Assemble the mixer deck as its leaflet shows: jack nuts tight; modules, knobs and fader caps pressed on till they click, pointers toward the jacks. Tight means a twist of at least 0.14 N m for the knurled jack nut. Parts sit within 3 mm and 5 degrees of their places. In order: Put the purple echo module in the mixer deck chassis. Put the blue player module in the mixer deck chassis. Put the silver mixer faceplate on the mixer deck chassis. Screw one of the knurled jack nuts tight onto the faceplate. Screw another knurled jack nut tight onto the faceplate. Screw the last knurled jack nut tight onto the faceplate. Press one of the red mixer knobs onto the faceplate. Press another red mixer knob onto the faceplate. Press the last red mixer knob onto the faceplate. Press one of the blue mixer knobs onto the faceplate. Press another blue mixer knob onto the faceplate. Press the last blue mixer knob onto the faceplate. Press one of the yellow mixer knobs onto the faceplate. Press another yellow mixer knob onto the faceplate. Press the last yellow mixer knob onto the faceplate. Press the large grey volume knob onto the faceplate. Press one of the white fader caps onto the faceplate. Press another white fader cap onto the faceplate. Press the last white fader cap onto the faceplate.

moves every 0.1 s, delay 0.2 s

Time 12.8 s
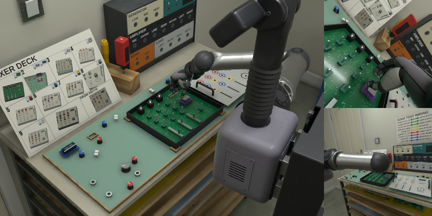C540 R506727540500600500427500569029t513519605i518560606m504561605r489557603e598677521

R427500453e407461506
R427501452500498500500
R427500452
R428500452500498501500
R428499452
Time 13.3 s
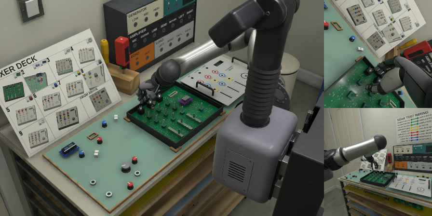C540 R477726522501600500426500568038t513514605i518565606m504564605r489565603e562657527

R428499452500498501500e425501469
R428500452e429508464
R428501453e433513459
R428504453500498501500e436517453
R430507454e441521448
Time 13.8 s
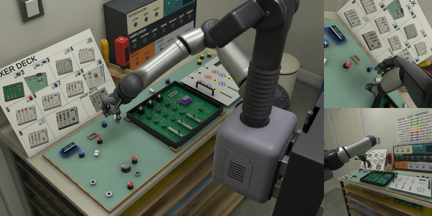C540 R447726503501600500425500566038t513514605i518565606m504564605r489565603e529654517

R437513459e449527448
R448517466500499501500e460530453
R465518477t500501500
R480516487
R492510495
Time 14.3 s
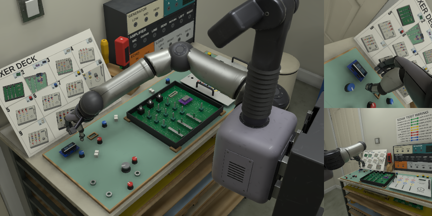C540 R420730486501600500424501565038t513514605i518565606m504564605r489565603e506663497

R497505499
hold
hold
hold
R501499500
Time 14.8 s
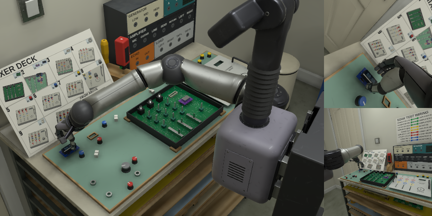C540 R414735483500600500424500565038t513514605i518565606m504564605r489565603e501668491

hold
R501503500t500506500i500494500m500495500r500494500
R502510499
R503514499t500506500i500494500m500495500r500494500
R502513499t500506500i500494500m500495500r500494500
R501509499t500506500i500494500m500495500r500494500
Rt500505500i500494500m500495500r500494500
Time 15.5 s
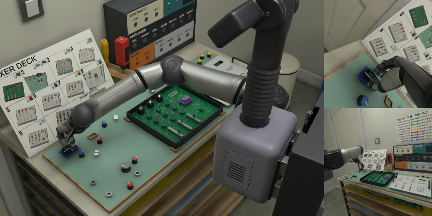C540 R415738483500600500424500565025t513520605i518558606m504559605r489559603e501669491

Rt500506500i500494500m500495500r500494500
Ri500498499m500495500r500494500
Rt500501499i500499499m500495500r500499499
R501500499t500508497i500494498m500499499r500498499
Rt501515495i500491498m500499498r500497499
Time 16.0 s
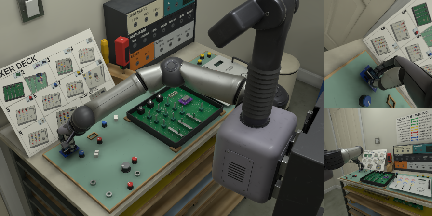C540 R415739483500600500424500565015t513525606i518553606m504552606r489551603e501670491

Rt501521493i499488497m500497498r500498499
Ri499488496m500496498r501497499
Rr501496499
R501498500i499487496r501496499
R502490501
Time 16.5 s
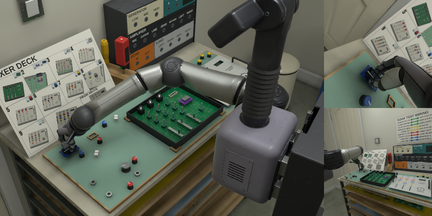C540 R415739483500600500424500564013t513527605i518552606m504552605r489551603e501670491

R505481503
R517468513
R531461524e528468536
R546463537e542467549
R557471546e552471553
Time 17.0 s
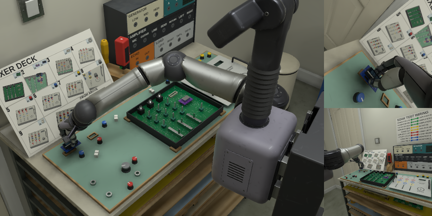C540 R418733485500600500424500564013t513527605i517552606m504552605r490551603e503666493

R563481551e560476552
R566489553e564484548
R567494553e568491543
R567497554e571497538
R567499554e574502532
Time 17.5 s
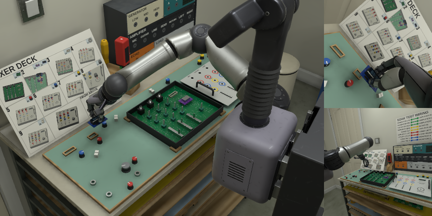C540 R440724504499600500424499564013t513527605i517552606m504552605r490551603e523655513

R567499554e576506526
R567500553e579512520
R566499553
R566500553
R565500553
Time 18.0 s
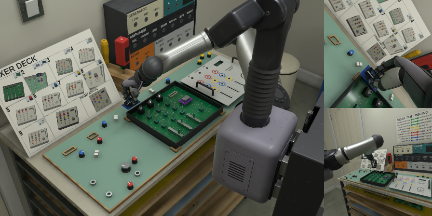C540 R468723527500600500424500564013t513527605i517552606m504552605r490551603e553656526

R565502553
R564505551
R556514545
R544523536500499499500
R528525523
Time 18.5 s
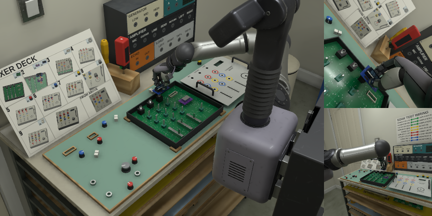C540 R494724549500600500424500565013t513527605i517552606m504552605r490551603e584666526

R515522512
R506513504
hold
hold
hold
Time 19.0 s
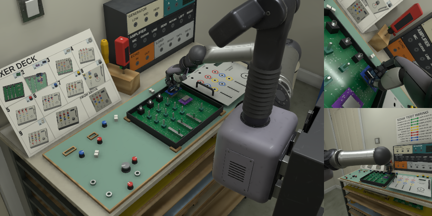C540 R504733557500600500423500564013t513527605i517552606m504552605r490551603e593674523

hold
R499502499501498501500
R498504500501497503500
R498507500
R499507500500498502500
R499509499
R500512500
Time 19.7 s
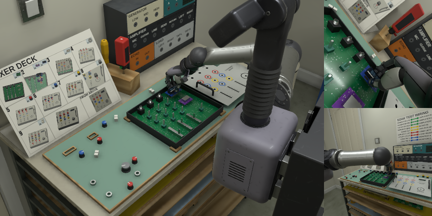C540 R504734557498600500422498562013t513527605i517552606m504552605r490551603e594674523

R499515500
R500519500
R500518500
R500513500
R500505500
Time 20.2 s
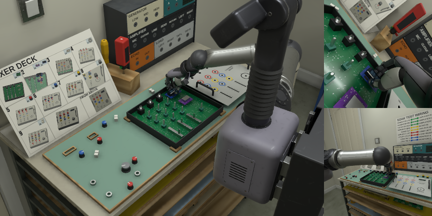C540 R504737557497600501421497561013t513526605i517552606m504551604r490550602e593674523

R500497500
R500495500
hold
hold
hold
